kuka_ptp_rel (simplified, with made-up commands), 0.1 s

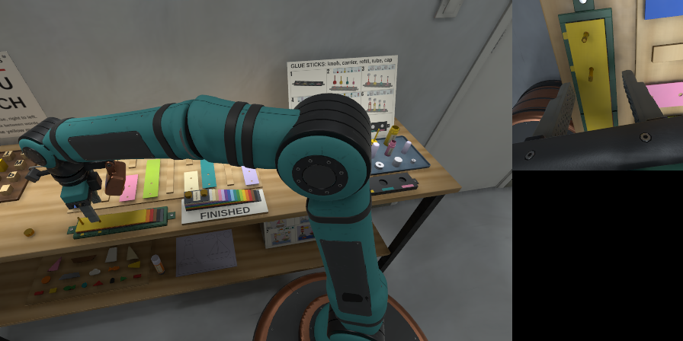R joints -58 15 93 0 72 146, 449 620 852, 0 0 -100, 100 4 0, 54. Camera -89 344 1448, 67 -21 -71, -27 -96 2

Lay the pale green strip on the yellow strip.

PTP_REL {A1 1.16, A2 -0.48, A3 0.36, A4 0.02, A5 0.13, A6 -8.83}
